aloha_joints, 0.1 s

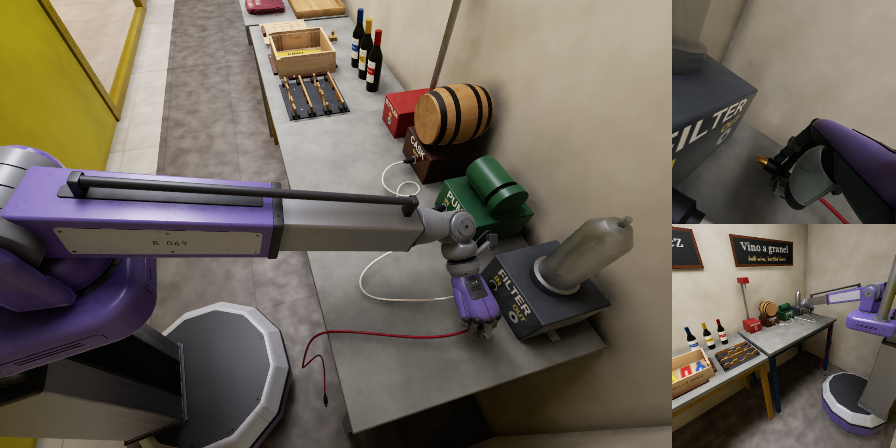R joints 11 75 234 -55 -73 104, 746 -294 864, 7 -28 -96, -12 -96 27, 12, tips 15 34 122, 23 62 123, 7 60 123, -8 28 64, -17 31 57. Torso joints 705. Base. Camera 372 -385 1522, 21 55 -80, 94 -35 1
[0.190, 1.315, 0.234, -0.964, -1.279, 1.807, 0.13, 0.015, 0.034, 0.122, 0.023, 0.062, 0.123, 0.007, 0.060, 0.123, -0.008, 0.028, 0.064, -0.017, 0.031, 0.057, 0.705, 0.000, 0.000, 0.000]

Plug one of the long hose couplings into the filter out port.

[0.190, 1.315, 0.234, -0.964, -1.279, 1.807, 0.00, 0.016, 0.045, 0.118, 0.023, 0.057, 0.121, 0.006, 0.054, 0.120, -0.008, 0.029, 0.063, -0.016, 0.031, 0.057, 0.705, 0.000, 0.000, 0.000]
